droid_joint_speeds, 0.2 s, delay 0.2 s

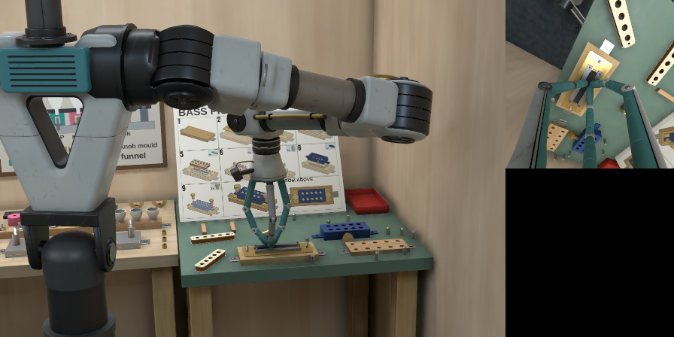R joints 56 65 -78 128 66 -84 47, 437 -282 35, 1 -1 -100, 97 25 0, 3, tips 0 -11 198, 5 3 198, -5 3 198. Torso joints 441. Base. Camera -1154 -473 653, 95 13 -27, 13 -99 -3

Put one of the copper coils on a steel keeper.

[0.00, 0.00, 0.00, 0.00, 0.00, 0.00, 0.00, 0.87, 0.000, 0.000, 0.000, 0.000, 0.000, 0.000, 0.000, 0.000, 0.000, 0.000, 0.000, 0.000, 0.00]
